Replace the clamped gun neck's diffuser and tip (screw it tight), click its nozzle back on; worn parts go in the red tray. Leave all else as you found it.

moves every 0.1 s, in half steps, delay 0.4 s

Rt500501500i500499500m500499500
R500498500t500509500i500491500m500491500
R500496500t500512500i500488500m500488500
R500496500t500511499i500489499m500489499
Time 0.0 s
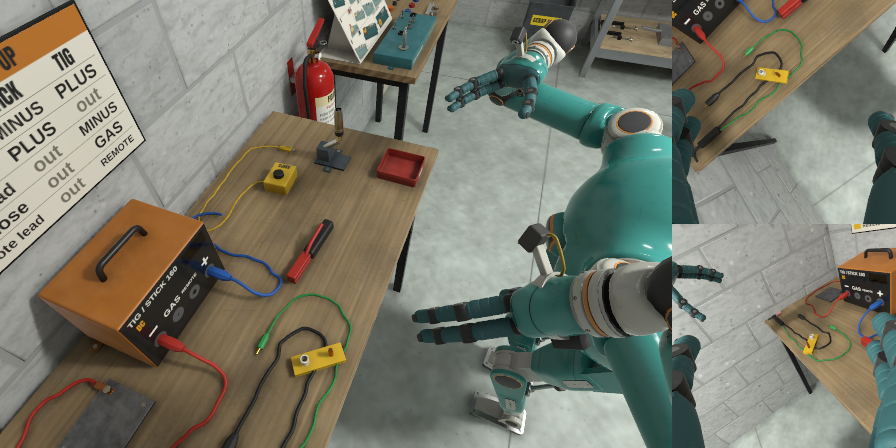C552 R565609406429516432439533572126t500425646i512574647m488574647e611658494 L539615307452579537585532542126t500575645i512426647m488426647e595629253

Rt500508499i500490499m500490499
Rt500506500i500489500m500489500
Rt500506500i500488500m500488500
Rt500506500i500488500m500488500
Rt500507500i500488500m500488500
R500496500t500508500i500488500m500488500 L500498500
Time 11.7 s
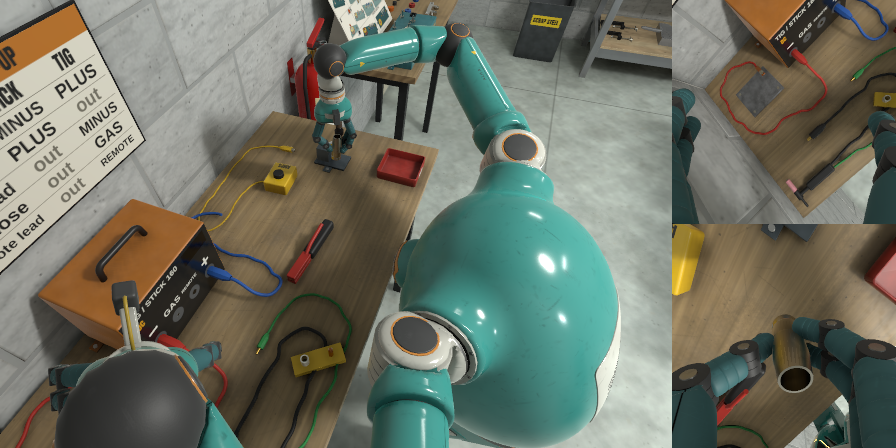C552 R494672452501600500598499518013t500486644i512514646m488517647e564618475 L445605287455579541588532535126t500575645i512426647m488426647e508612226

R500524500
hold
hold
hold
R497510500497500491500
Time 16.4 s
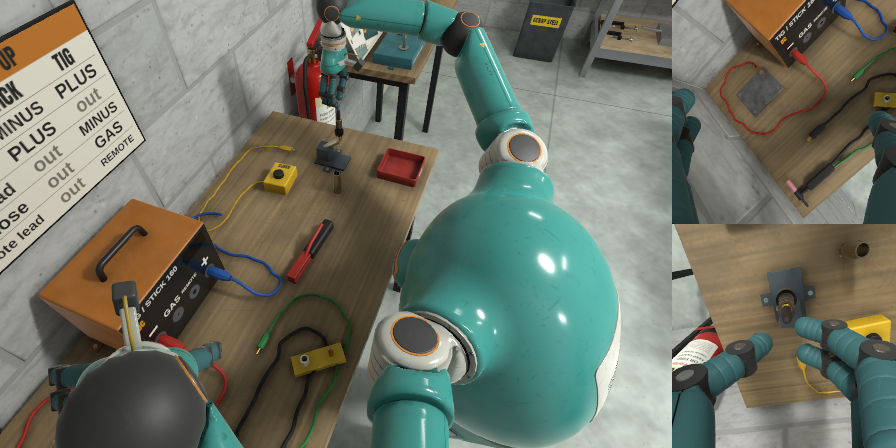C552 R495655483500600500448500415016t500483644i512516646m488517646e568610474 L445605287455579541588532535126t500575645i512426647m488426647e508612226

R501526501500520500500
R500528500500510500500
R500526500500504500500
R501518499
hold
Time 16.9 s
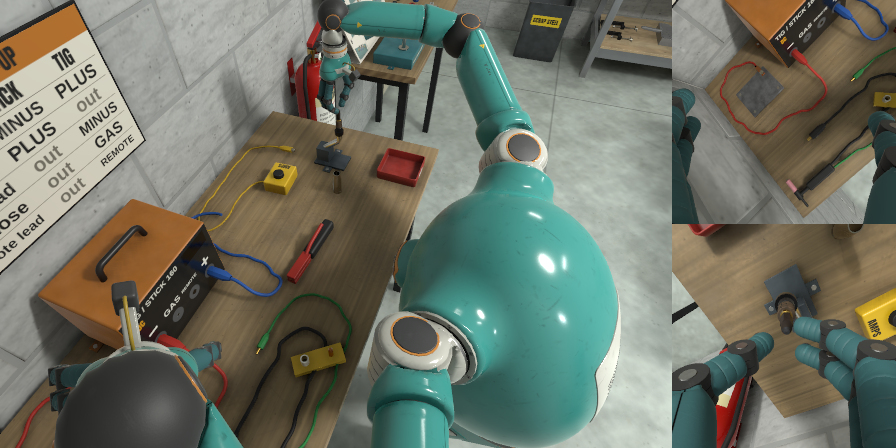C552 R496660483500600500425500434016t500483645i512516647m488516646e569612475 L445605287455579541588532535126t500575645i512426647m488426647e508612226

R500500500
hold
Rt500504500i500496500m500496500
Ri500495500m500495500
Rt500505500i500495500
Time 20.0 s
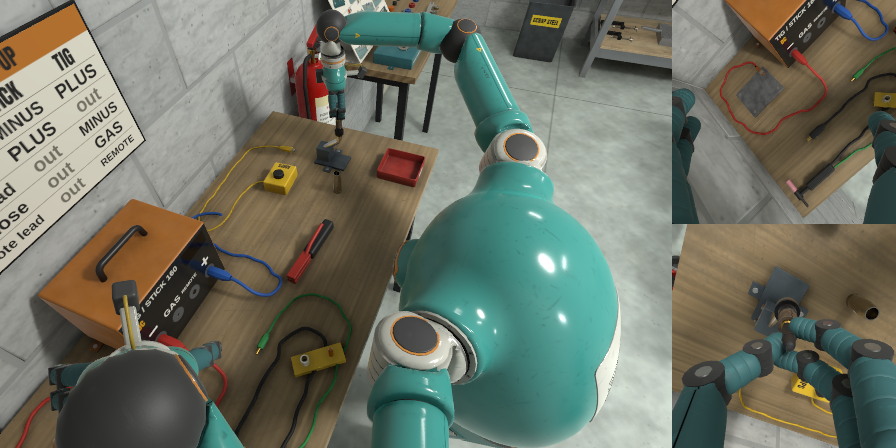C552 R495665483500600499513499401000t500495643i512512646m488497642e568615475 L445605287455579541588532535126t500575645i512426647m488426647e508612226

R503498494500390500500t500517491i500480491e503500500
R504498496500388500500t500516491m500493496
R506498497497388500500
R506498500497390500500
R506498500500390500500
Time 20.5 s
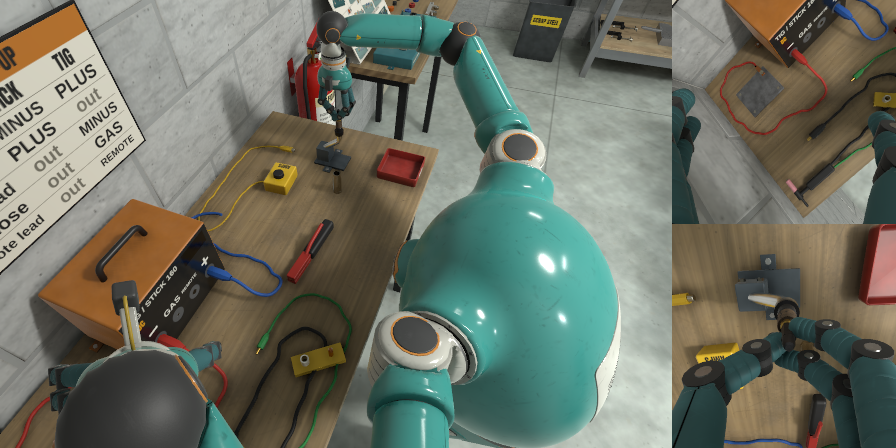C552 R495665481500600500596500471000t500494644i512512646m488498643e568617476 L445605287455579541588532535126t500575645i512426647m488426647e508612226

R504498501500390500500
R504498501500388500500e503500503
R503498503500388500500
R501498504499390499500
R503498506497388500500
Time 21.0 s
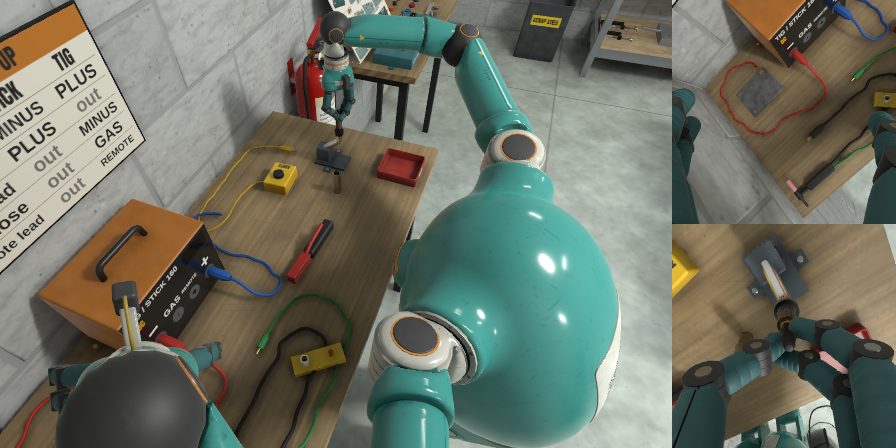C552 R497665480500600500580500559000t500494644i512512646m488498643e570618477 L445605287455579541588532535126t500575645i512426647m488426647e508612226

R500500506499388501500
R500498506500388500500e500498500
R497498506500388500500
R496498504499388499500t500515492m500494497
R496498504499396499500t500512494i500485494m500495498
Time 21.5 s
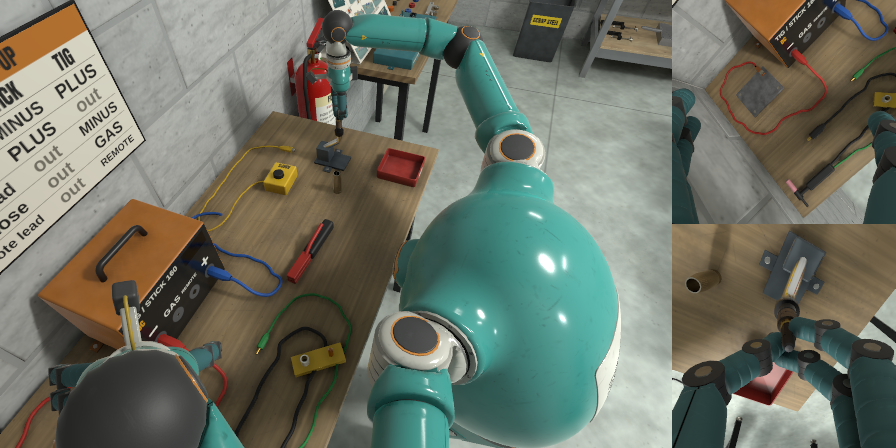C552 R498665481500600500480500598000t500494644i512512646m488498643e571620477 L445605287455579541588532535126t500575645i512426647m488426647e508612226

R496500501500438500500t500504498i500495498m500498499
R499500499500482500500t500499500i500501500m500501500
R499500499500504500500t500498500i500502500m500502500
R499500499500516500500t500498500i500503500m500503500
R501500496500554500500t500497500i500504500m500505500
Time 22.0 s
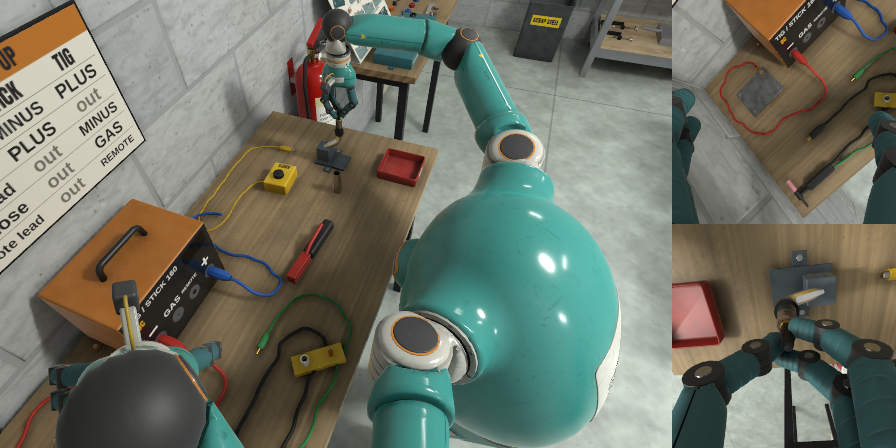C552 R498665483500600500408500538000t500494644i512512646m488499643e570621478 L445605287455579541588532535126t500575645i512426647m488426647e508612226

R503500494500594500500t500492500i500506500m500512502
R501500493500610500500t500490500i500503500m500513503e504488499
R501500493500614500500t500493501i500501500m500511503
R500500494500614500500t500498501i500499500m500507502
R499500496500616500500
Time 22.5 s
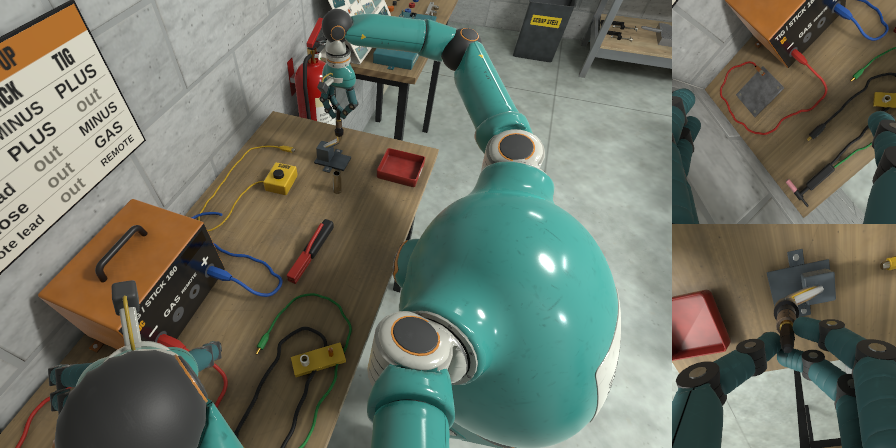C552 R498665482500600500420500560003t500489645i512516647m488503643e570621478 L445605287455579541588532535126t500575645i512426647m488426647e508612226

R496500496500616500500
R496500496501616499500
R496500496501616499500e496488499
R494500497501616501500m500501500
R493498499501616501500
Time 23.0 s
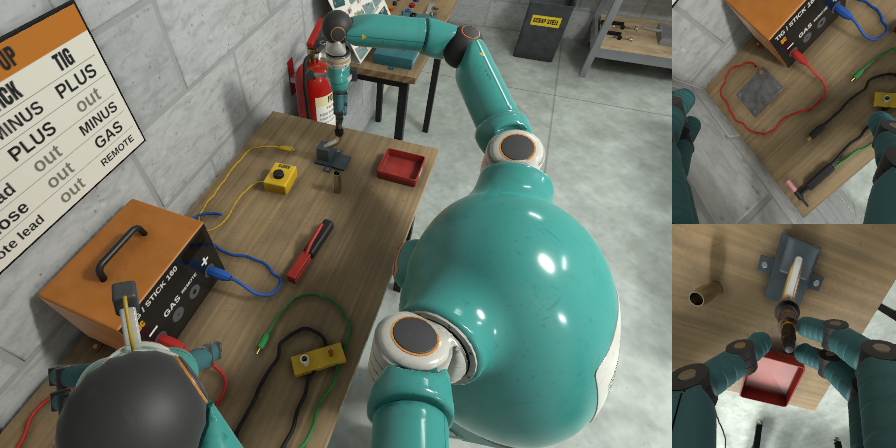C552 R498665481500600500514500599018t500482646i512517647m488516646e571619477 L445605287455579541588532535126t500575645i512426647m488426647e508612226

R494502500500614500500
R493500501500616500500
R493500504501616501500e494490497
R496500504501616501500e494488497
R497498506500614500500
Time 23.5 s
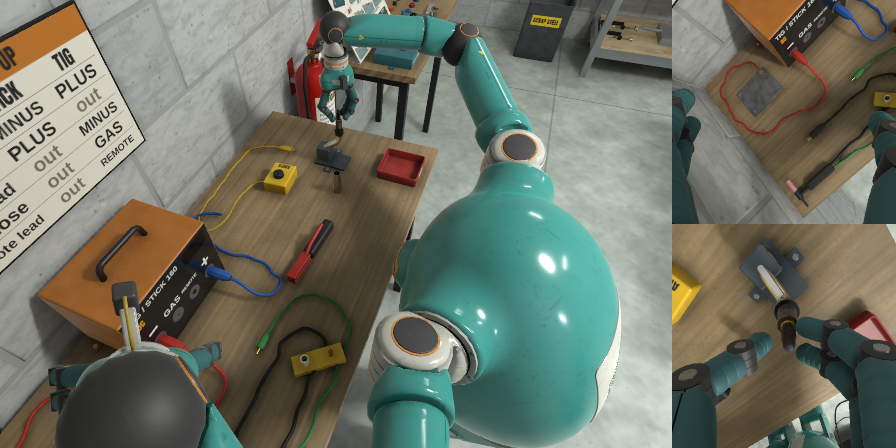C552 R496665480500600500589500545018t500482646i512517646m488517646e569618477 L445605287455579541588532535126t500575645i512426647m488426647e508612226

R497502506500614500500
R497500506500614500500
R500500506500614500500e500490497 Le501500501
R501500507501616499500
R504498507503616500500
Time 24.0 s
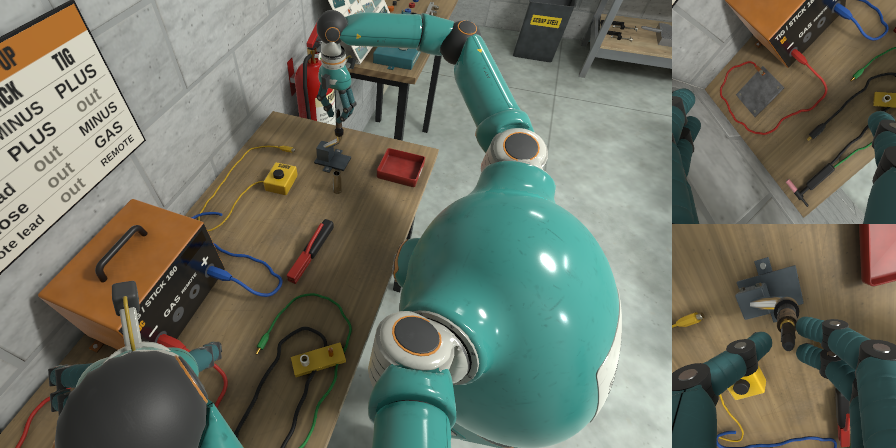C552 R495665481500600500575500434018t500482646i512517646m488517646e568616476 L445605287455579541588532535126t500575645i512426647m488426647e508612226

R504498504501614501500
R506500503500616500500
R506500503500608500500e506490497
R503500503500566500500
R501500501500524500500
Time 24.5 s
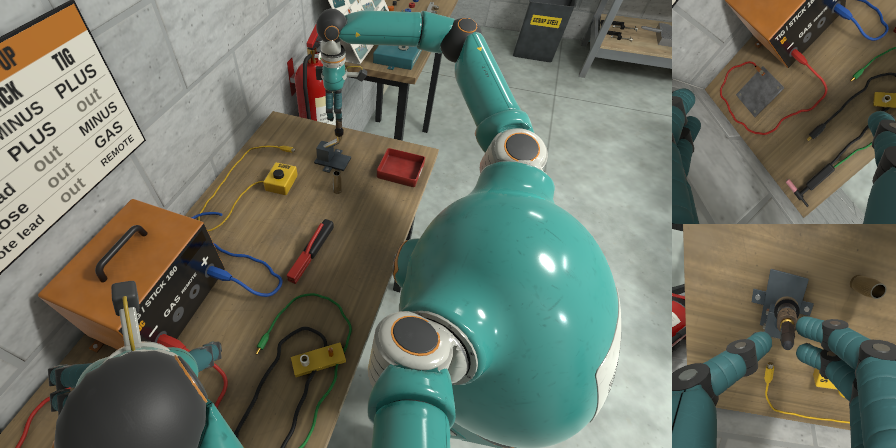C552 R495665483500600500478500402018t500482646i512517646m488517646e568614475 L445605287455579541588532535126t500575645i512426647m488426647e508612226

hold
hold
R500500500500496500500t500505500i500496500m500496500
R499500499500494500500t500506500i500495500
Rt500506500i500495500m500495500
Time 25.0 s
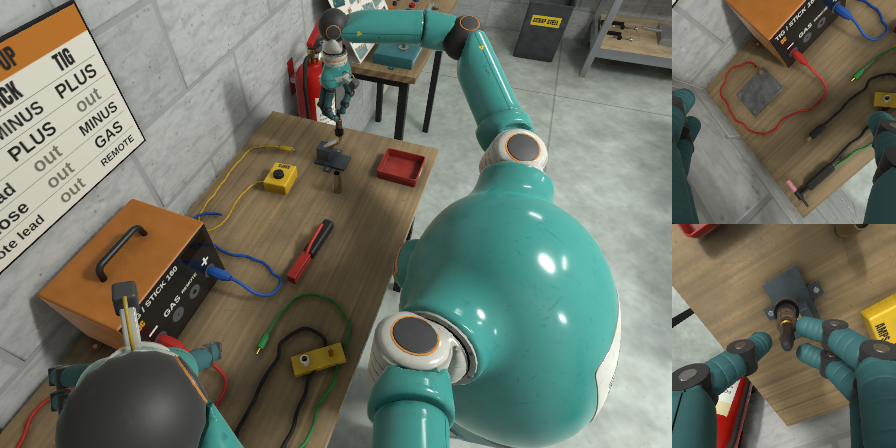C552 R496665483500600500425500434018t500482646i512517646m488517646e569613475 L445605287455579541588532535126t500575645i512426647m488426647e508612226

R500500500t500506500i500495500m500495500
Rt500506500i500495500m500495500
Rt500506500i500500499m500495500
Rt500501499i500500499m500495500
Rt500500499m500495500
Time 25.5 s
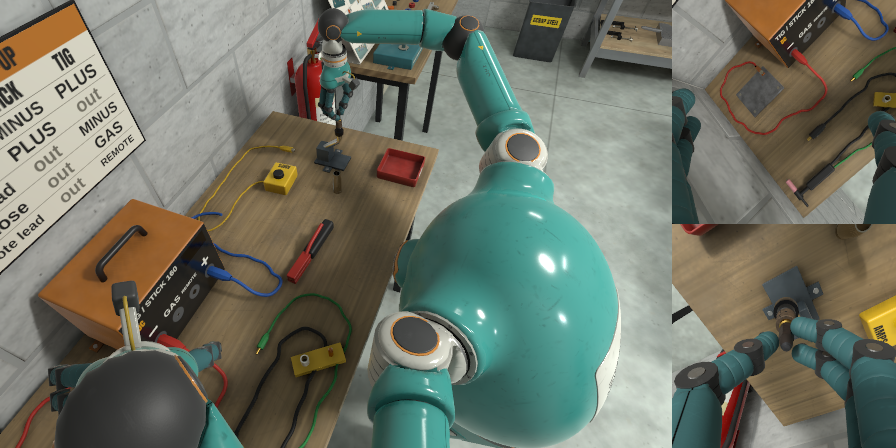C552 R496665483500600500427500432008t500488646i512513647m488513646e569613475 L445605287455579541588532535126t500575645i512426647m488426647e508612226

Rt500509496i500492498m500496498
R499500499500492500500t500517492i500486495m500491495
R497500497500452500500t500519491i500484494m500490494
R494500497500408500500t500518491i500484493
R494500494500388500500t500519490i500482492m500491495
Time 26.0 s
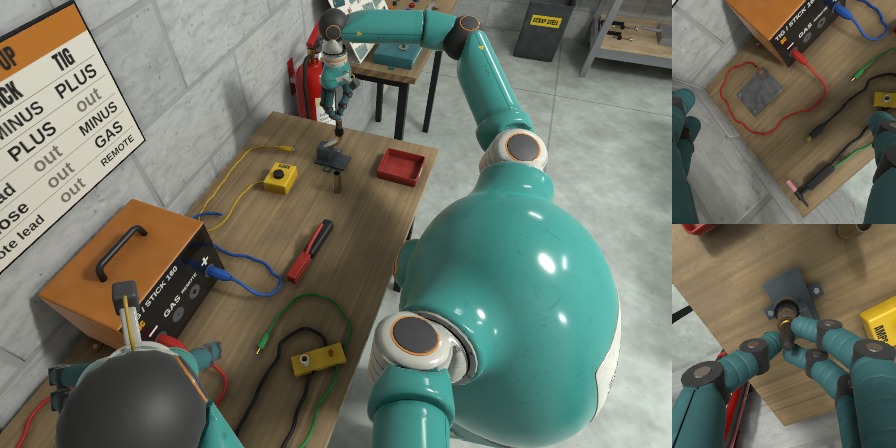C552 R496665483500600500427500432002t500491646i512513647m488506647e569613475 L445605287455579541588532535126t500575645i512426647m488426647e508612226

R494500494500384500500i500481492
R496500493499386499500e499502499
R497498491499382499500e497502500
R500498492499384499500e501506501
R500500492500384500500
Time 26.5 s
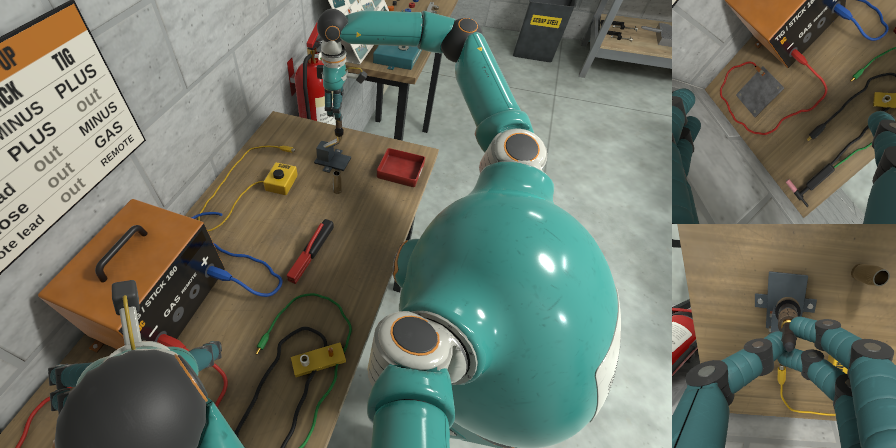C552 R495665483500600500484500401000t500495645i512512647m488501644e569614475 L445605287455579541588532535126t500575645i512426647m488426647e508612226

R503500492499386501500
R504498493499384501500
R506500494499384499500e504502501
R506500497500386500500e504500501
R506500497500384500500i500480491
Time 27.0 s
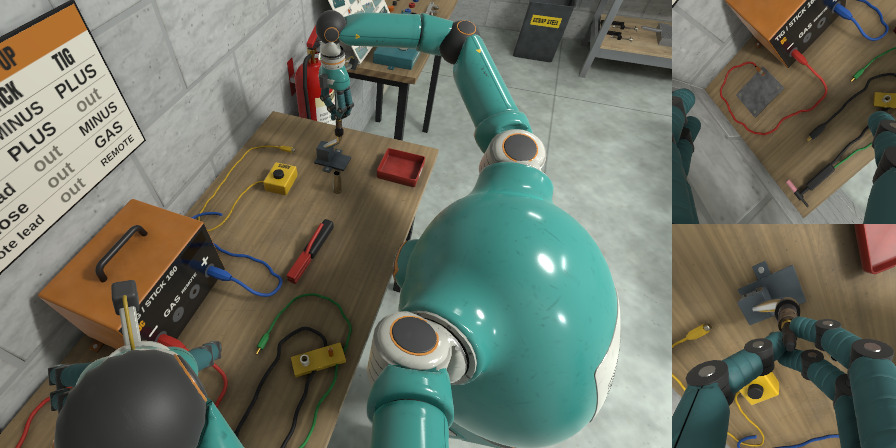C552 R495665481500600500573500432000t500495645i512513647m488501644e568616476 L445605287455579541588532535126t500575645i512426647m488426647e508612226

R507500499500384500500
R507498501499384499500
R506500503499386499500
R504500504500386500500e508502503
R506498506499384501500
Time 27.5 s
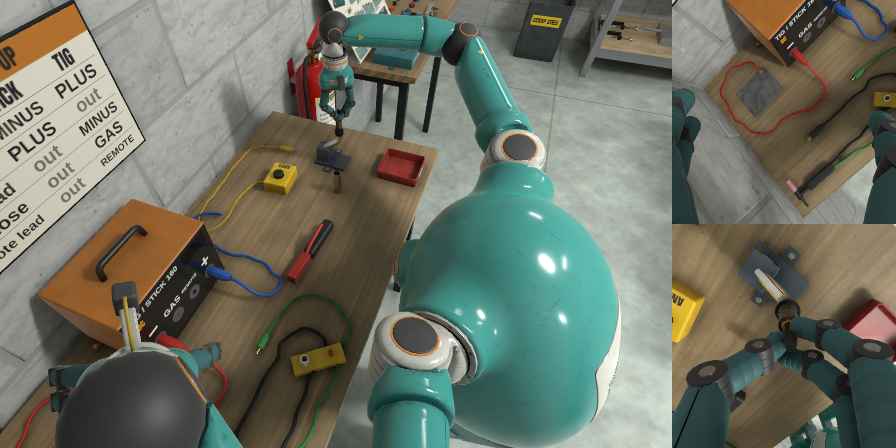C552 R496665480500600500595500532000t500495645i512513647m488501644e569617476 L445605287455579541588532535126t500575645i512426647m488426647e508612226

R503500506500384500500
R501500507500384500500
R500500508499386499500
R497500508499384499500e497500500
R496500507500384500500
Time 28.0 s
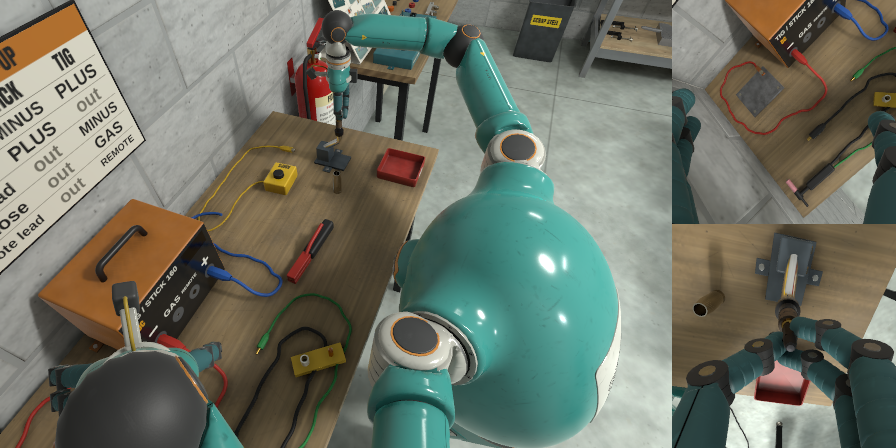C552 R498665481500600500506500600000t500495645i512513647m488501643e571619477 L445605287455579541588532535126t500575645i512426647m488426647e508612226

R494498506500394500500t500514493i500484494m500494497
R494500503500436500500t500505498i500494498m500498499
R497500500500480500500t500499500i500501500m500501500
R499500499500504500500t500498500i500502500m500502500
R499500499499516499500t500498499i500503500m500503500
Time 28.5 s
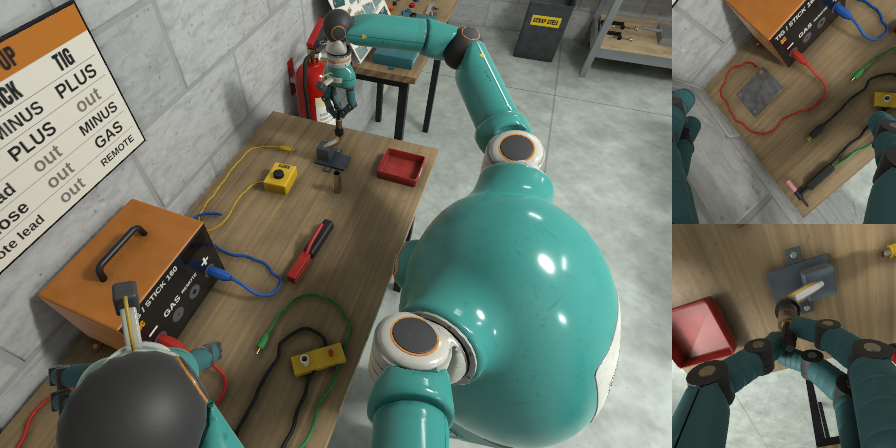C552 R498665483500600500415500553000t500495645i512512647m488501643e571621478 L445605287455579541588532535126t500575645i512426647m488426647e508612226

R500500497500554500500t500497499i500504500m500504500
R500500494500594500500t500489500i500507500m500510502
R501500493500612500500t500488499i500504499m500511502e504490499
R501500493500614500500t500492500i500499499m500509502
R499500493501616501500t500498500
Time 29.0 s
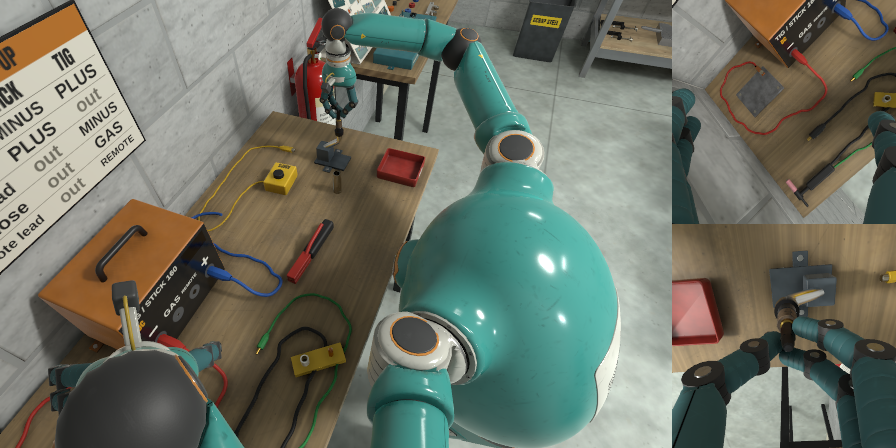C552 R498664483500600500411500546001t500491645i512515647m488504644e570621478 L445605287455579541588532535126t500575645i512426647m488426647e508612226

R497502494501618501500t500501501i500498500m500503501
R496500496500618500500
R496500496500618500500t500501500e496490499
R494500497500616500500
R494498497501616501500
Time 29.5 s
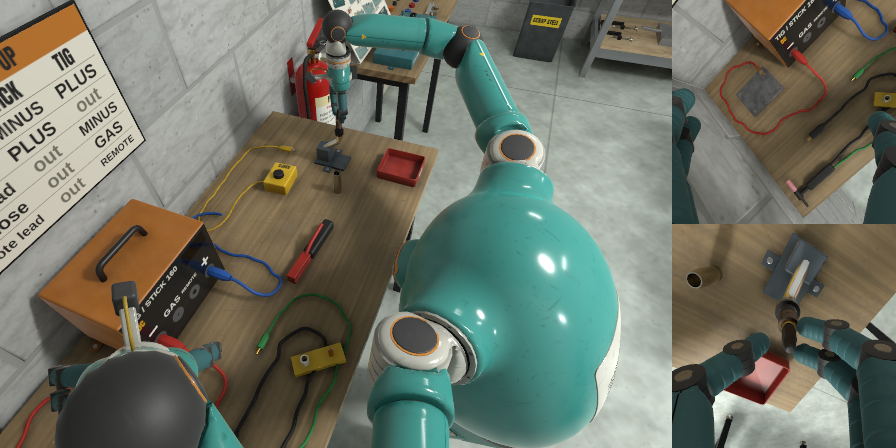C552 R498665481500600500495500600019t500481645i512517646m488515646e571620477 L445605287455579541588532535126t500575645i512426647m488426647e508612226

R493502499500618500500
R493500501500616500500e492490497
R493500501500616500500
R494498503503616500500
R497502506501616499500
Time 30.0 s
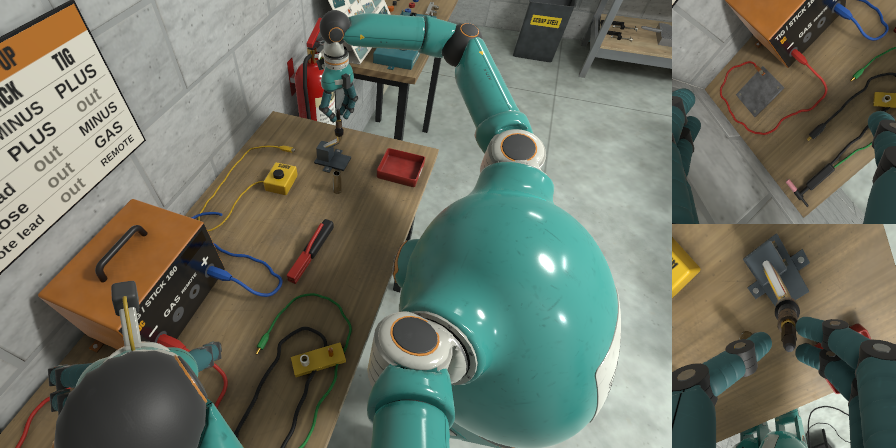C552 R496664480500600500586500551018t500482645i512517646m488516646e570618477 L445605287455579541588532535126t500575645i512426647m488426647e508612226

R497500506500616500500
R497500506500618500500e500488497 Le501500501
R499500507501616501500
R501498507501616501500
R503498506500616500500
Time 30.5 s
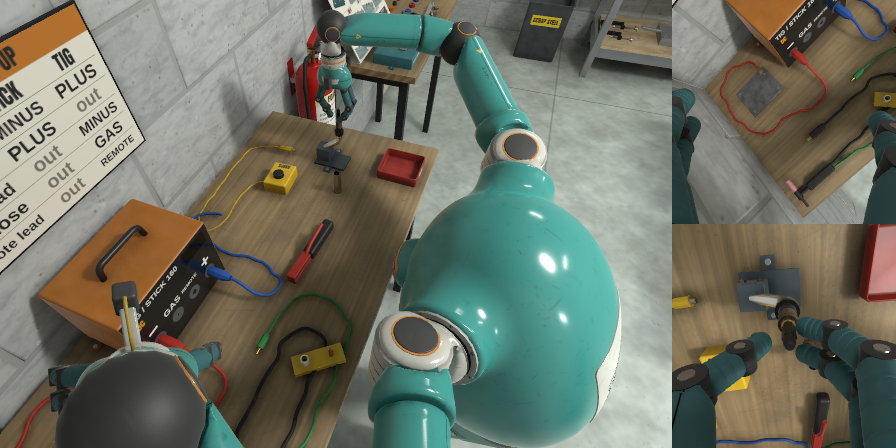C552 R495664481500600500585500448018t500482645i512517646m488516646e568617476 L445605287455579541588532535126t500575645i512426647m488426647e508612226

R503500506500618500500
R503502506501616499500
R506500506501616499500e507488496
R506500503501608501500
R504498501501566501500
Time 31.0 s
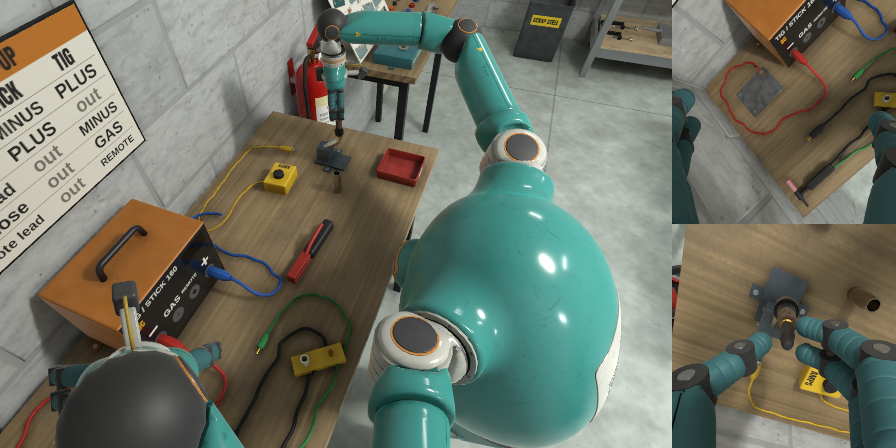C552 R495664483500600500494500400018t500482645i512517646m488516646e568615475 L445605287455579541588532535126t500575645i512426647m488426647e508612226

R501498499500526500500
hold
R500502500
hold
hold
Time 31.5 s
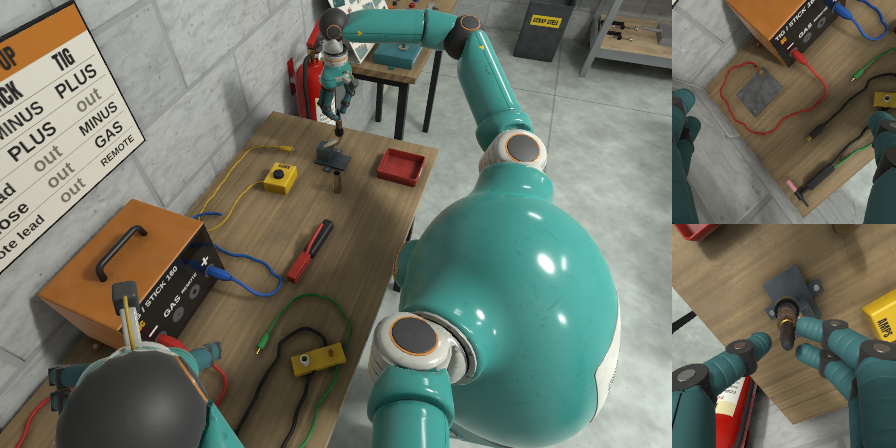C552 R496664483500600500422500437018t500482645i512517646m488516646e569613475 L445605287455579541588532535126t500575645i512426647m488426647e508612226

R500500500500492500500t500505500i500495500m500495500
R500500500500488500500
R500500500500492500500t500505500i500495500m500495500
Rt500505500i500495500m500495500
Rt500505500i500500499m500495500
Rt500505500i500501500m500495500
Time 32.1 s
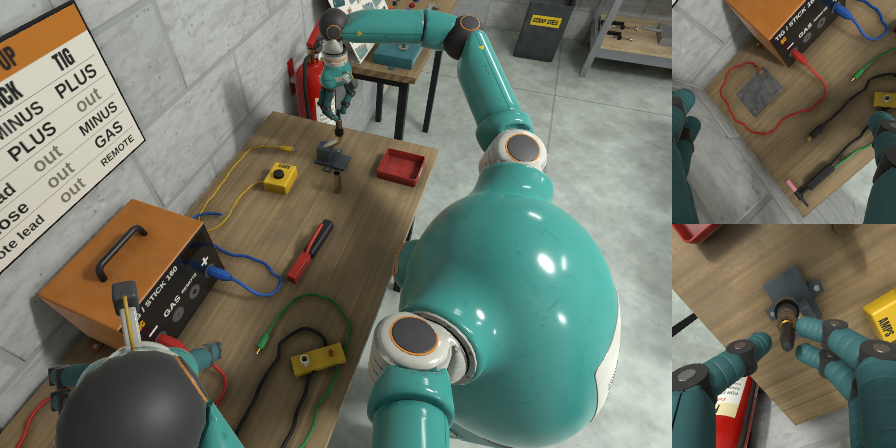C552 R496664483500600500422500437016t500483645i512516646m488516647e569613475 L445605287455579541588532535126t500575645i512426647m488426647e508612226

Rt500505500m500495500
Rt500503499i500496499m500498499
Rt500510495i500489496m500493496
R499500499500492500500t500515491i500484494m500489494
R496500499500450500500t500515491i500485494
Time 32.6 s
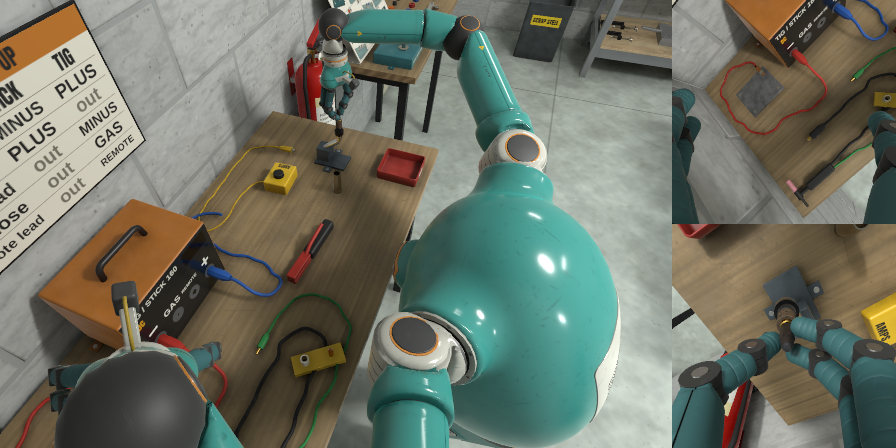C552 R496664483500600500425500434003t500491645i512514647m488508647e569613475 L445605287455579541588532535126t500575645i512426647m488426647e508612226

R494498497500408500500t500515492i500484494m500491496
R493498496500388500500t500516491i500484493
R494498494499384499500t500517490i500482492m500490495e493500499
R496498493499382499500m500491495
R497498491499382501500
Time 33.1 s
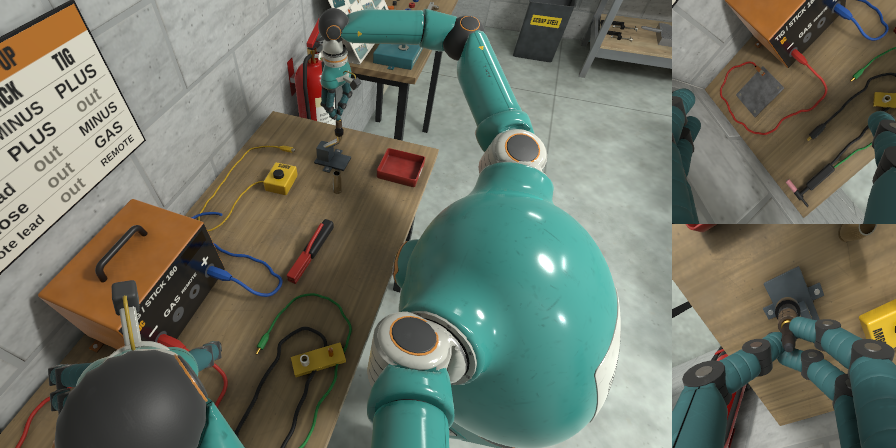C552 R496665483500600500429500430000t500494644i512512646m488501644e569613475 L445605287455579541588532535126t500575645i512426647m488426647e508612226

R499498493499384501500
R501498493500384500500
R501498493500384500500
R503498494500382500500e503500500
R504498493500384500500
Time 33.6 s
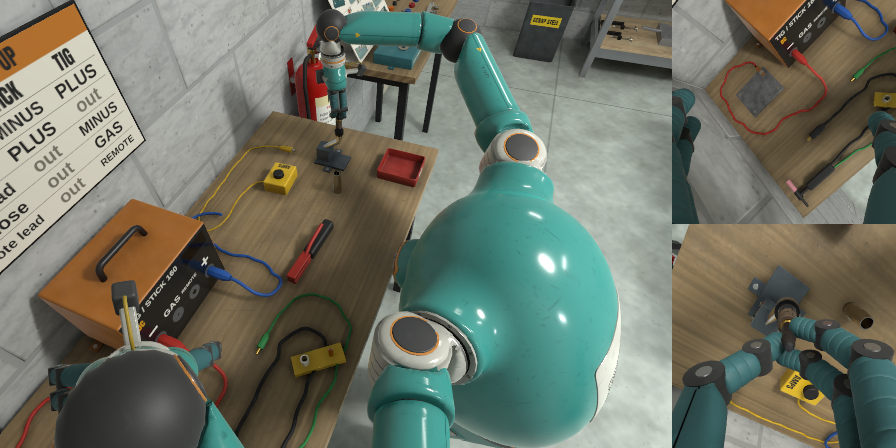C552 R495665482500600500535500406000t500494644i512512646m488500644e568615476 L445605287455579541588532535126t500575645i512426647m488426647e508612226

R506498494500384500500
R506498497499384499500
R507498499499382499500
R506498500500382500500
R507498501500384500500e506504503
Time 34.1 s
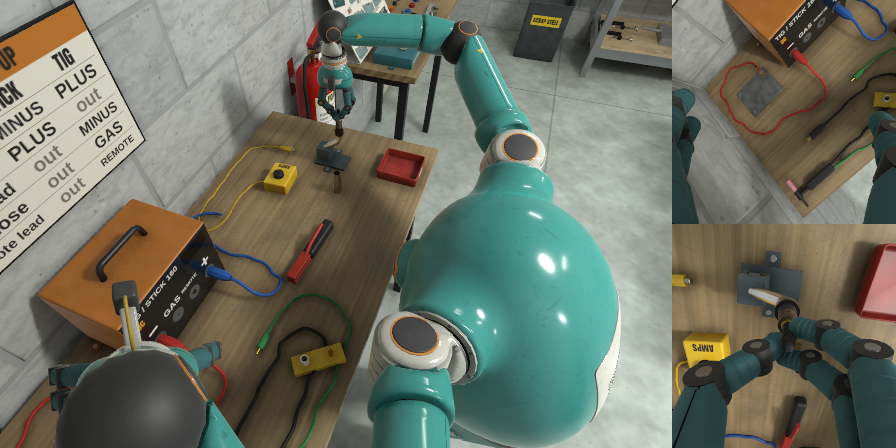C552 R495665480500600500599500488000t500494644i512512646m488500643e569616476 L445605287455579541588532535126t500575645i512426647m488426647e508612226

R506498503500384500500
R504498504499382499500
R503498506499382499500e504502501
R501498507499384499500
R500498506499384501500
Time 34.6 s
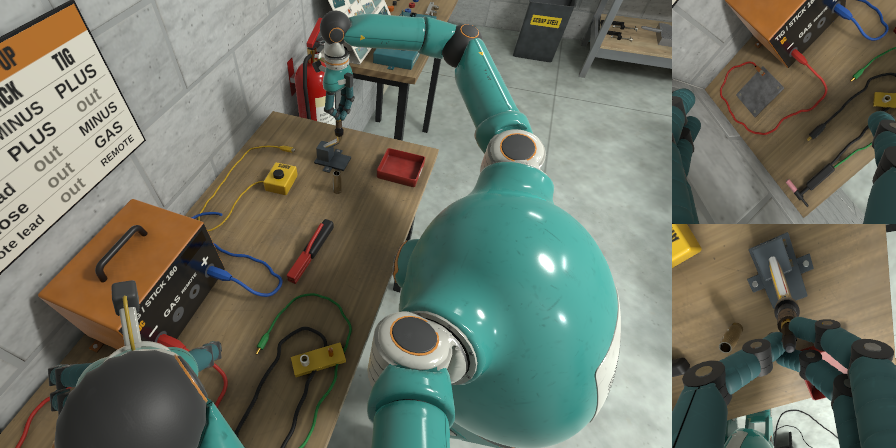C552 R497665480500600500557500582000t500494644i512512646m488500643e570619477 L445605287455579541588532535126t500575645i512426647m488426647e508612226

R499498507499384501500
R497498506500382500500
R496498504500392500500t500513494i500486494m500493497e494502500
R497498503499436499500t500504498i500495498m500498499
R497498500500480500500t500499500i500501500m500501500
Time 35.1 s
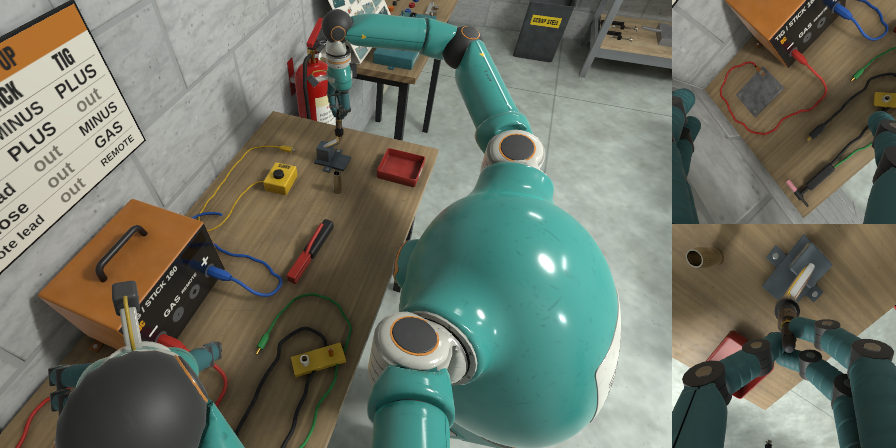C552 R498664482500600500454500589000t500494644i512512646m488500643e571620477 L445605287455579541588532535126t500575645i512426647m488426647e508612226

R499500499500504500500t500498500i500502500m500502500
R500500500500516500500t500498499i500504500m500503500
R500500497500554500500t500497499i500504500m500504500
R503500494500592500500t500492500i500506500m500512502
R501500493500612500500t500491501i500502500m500512502e504490499
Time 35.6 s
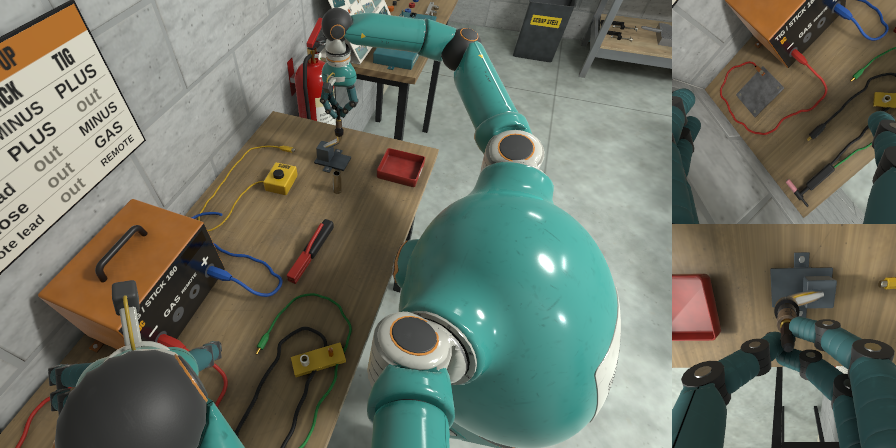C552 R498664483500600500407500536000t500492645i512512647m488501644e570621478 L445605287455579541588532535126t500575645i512426647m488426647e508612226

R501500493500616500500m500510502
R499500493500616500500t500498500i500499500
R497502494500614500500m500503501
R496500496500616500500
R496500496501616499500e497488497
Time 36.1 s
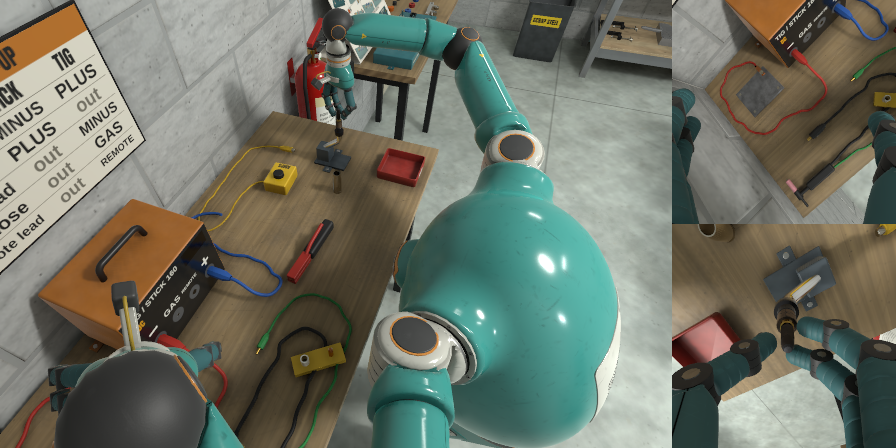C552 R498664482500600500444500583013t500484645i512518647m488511645e571620478 L445605287455579541588532535126t500575645i512426647m488426647e508612226

R496500496501616499500m500501500
R494498497501616501500t500500501
R494502500501616501500
R493500501501616501500
R493500501500616500500e492490497
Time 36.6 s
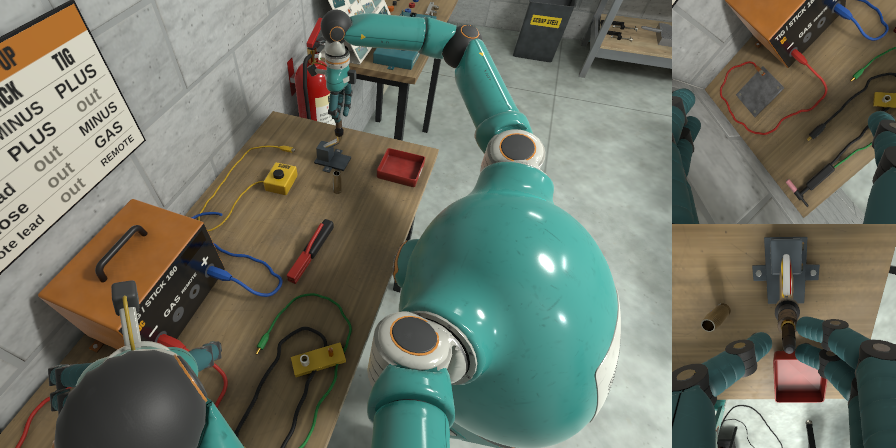C552 R497664480500600500546500589018t500482645i512517647m488516647e570619477 L445605287455579541588532535126t500575645i512426647m488426647e508612226

R494498503500618500500 Le494504500
R496498504500618500500
R497502506500616500500
R497498506501616501500e497486494
R499500507503614500500
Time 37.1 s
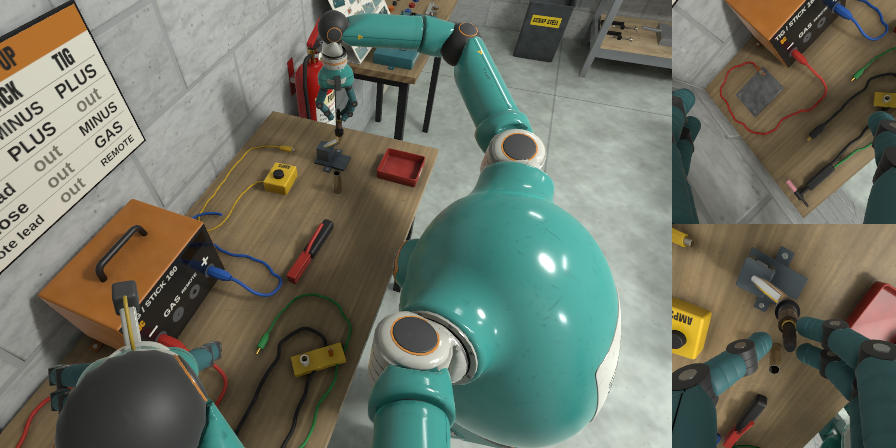C552 R496664480500600500599500513018t500482646i512517647m488517647e569617476 L445605287455579541588532535126t500575645i512426647m488426647e508611226

R501500507500616500500
R501500507500616500500
R504500507500616500500
R504500504500616500500
R506500503501616501500e504490499
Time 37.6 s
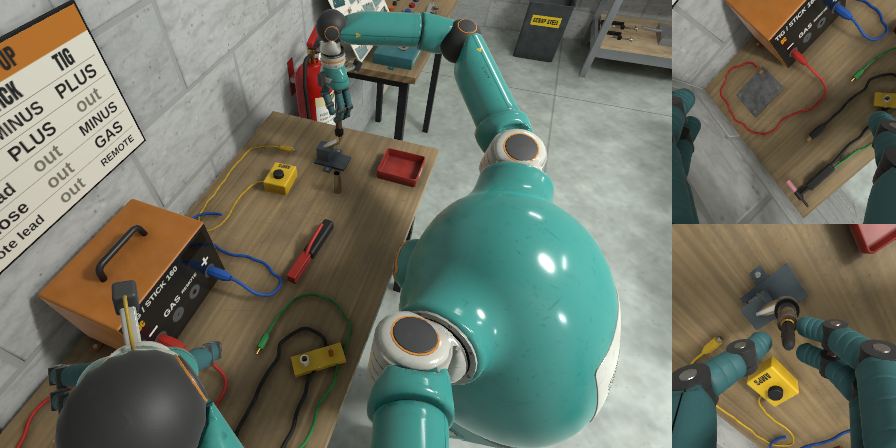C552 R495664482500600500548500412018t500482646i512517647m488517647e568615475 L445605287455579541588532535126t500575645i512426647m488426647e508612226

R506500503503606500500
R504500501500568500500
hold
R500500500500504500500
hold
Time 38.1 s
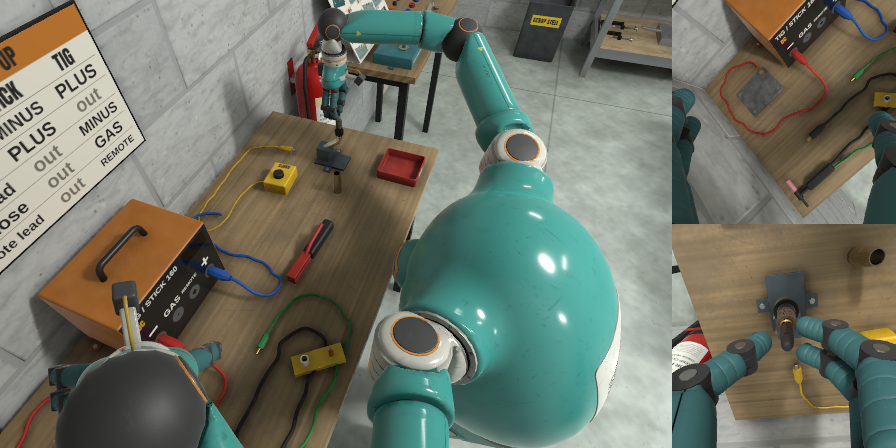C552 R495664483500600500446500416018t500482646i512517647m488517647e569614475 L445605287455579541588532535126t500575645i512426647m488426647e508612226

hold
R500500500500496500500t500505500i500496500m500496500
R499500501500494500500t500506500i500495500m500495500
Rt500506500i500495500m500495500
Rt500506500i500495500m500495500
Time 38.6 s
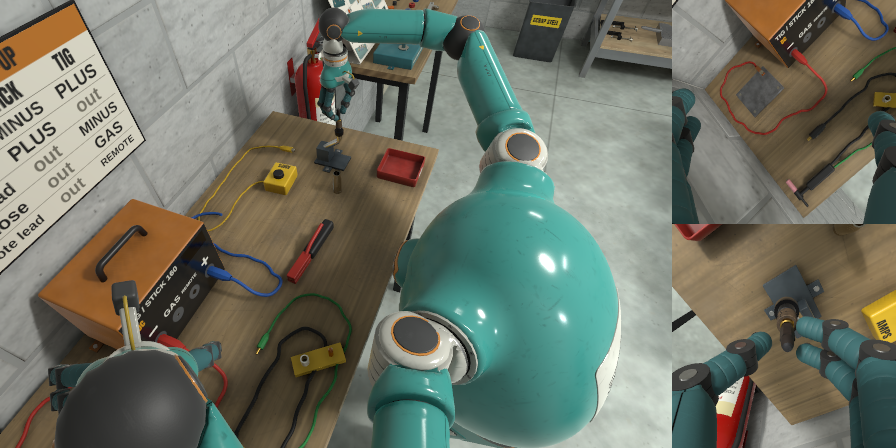C552 R496664483500600500423500436018t500482646i512517647m488517647e569613475 L445605287455579541588532535126t500575645i512426647m488426647e508612226

Rt500506500i500499500m500495500
Rt500506500m500495500
Rt500501499m500495500
Rt500505498i500495499m500498499
Rt500512494i500489496m500493496
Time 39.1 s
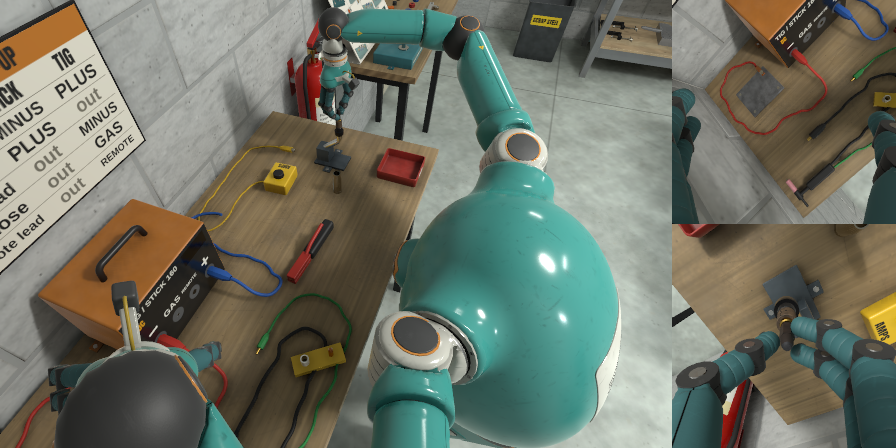C552 R496664483500600500425500434006t500489646i512513647m488512647e569613475 L445605287455579541588532535126t500575645i512426647m488426647e508612226

R500500500500492500500t500519490i500483493m500488494
R497500497500452500500t500520489i500482492m500488494
R496500496500408500500i500481492m500490495
R494498494499388499500
R496498493499384499500e496502499
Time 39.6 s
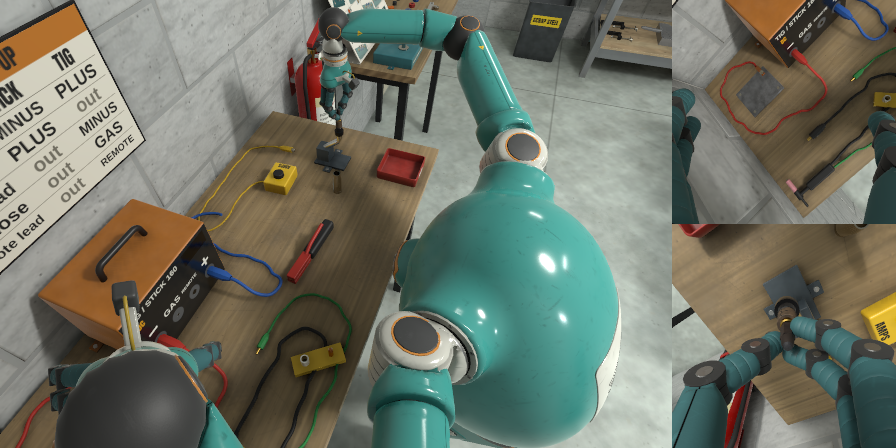C552 R496664484500600500425500434000t500493646i512513647m488505645e569613475 L445605287455579541588532535126t500575645i512426647m488426647e508612226

R496498493500384500500e497502500
R499498493500384500500e496504501
R500498492500384500500
R501500493500382500500
R503500494499384499500
